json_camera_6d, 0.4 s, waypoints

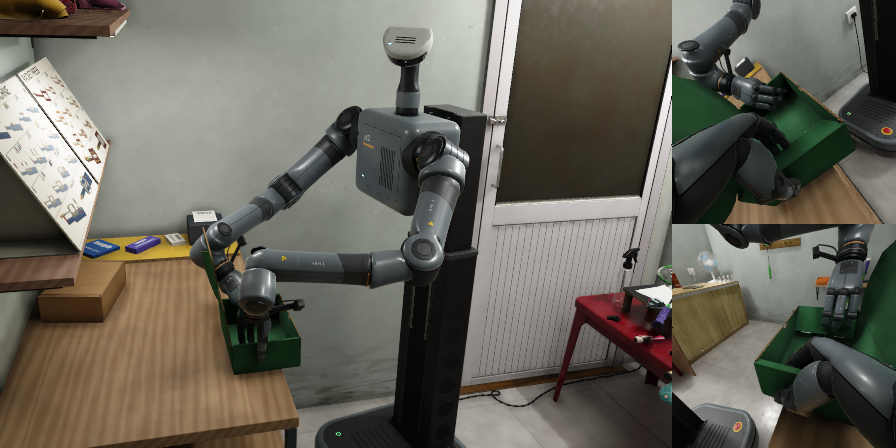R -187 228 1639, 55 68 48, 35 34 -88, 4, tips 15 38 123, 24 58 124, 6 58 124, -14 58 118. L -178 286 1425, -3 94 33, 27 33 -91, 45, tips 17 -19 123, 27 -81 125, 6 -81 124, -16 -80 121. Base. Camera 807, 4 -94 -34
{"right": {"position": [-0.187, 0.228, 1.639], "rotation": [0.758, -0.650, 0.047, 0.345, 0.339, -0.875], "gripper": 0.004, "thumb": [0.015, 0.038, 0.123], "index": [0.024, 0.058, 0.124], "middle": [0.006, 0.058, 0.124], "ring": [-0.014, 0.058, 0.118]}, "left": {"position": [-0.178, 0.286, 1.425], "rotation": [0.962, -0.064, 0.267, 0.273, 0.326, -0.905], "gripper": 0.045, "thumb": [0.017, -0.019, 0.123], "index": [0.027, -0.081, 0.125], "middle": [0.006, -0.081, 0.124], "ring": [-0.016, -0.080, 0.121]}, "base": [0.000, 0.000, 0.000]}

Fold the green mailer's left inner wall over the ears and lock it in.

{"right": {"position": [-0.186, 0.233, 1.643], "rotation": [0.731, -0.682, 0.018, 0.338, 0.340, -0.878], "gripper": 0.000, "thumb": [0.022, 0.066, 0.111], "index": [0.024, 0.040, 0.117], "middle": [0.006, 0.052, 0.121], "ring": [-0.014, 0.056, 0.118]}, "left": {"position": [-0.177, 0.305, 1.427], "rotation": [0.959, -0.066, 0.275, 0.282, 0.256, -0.924], "gripper": 0.036, "thumb": [0.017, -0.023, 0.123], "index": [0.026, -0.076, 0.125], "middle": [0.006, -0.074, 0.124], "ring": [-0.014, -0.072, 0.121]}, "base": [0.000, 0.000, 0.000]}
